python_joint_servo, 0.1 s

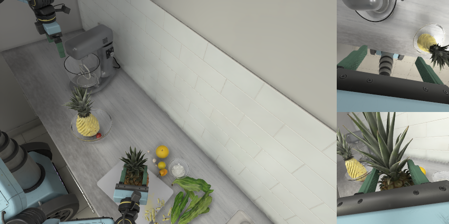R joints -4 61 26 65 -39 83 97, 408 -562 985, 67 74 -5, 74 -67 -2, 64. L joints 124 14 -93 84 -57 99 -107, 397 14 1163, 0 0 -100, 0 -100 0, 110. Torso joints 233. Camera 216 -851 1763, 46 43 -78, 77 -62 12
right.servo_j([-0.067, 1.072, 0.452, 1.133, -0.674, 1.446, 1.687])
right.gripper.move(0.064)
left.servo_j([2.170, 0.239, -1.615, 1.473, -0.997, 1.720, -1.876])
left.gripper.move(0.110)
torso.move(0.233)

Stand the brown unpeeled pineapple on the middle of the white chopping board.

right.servo_j([-0.070, 1.065, 0.460, 1.138, -0.666, 1.446, 1.680])
right.gripper.move(0.059)
left.servo_j([2.171, 0.244, -1.615, 1.480, -0.997, 1.719, -1.874])
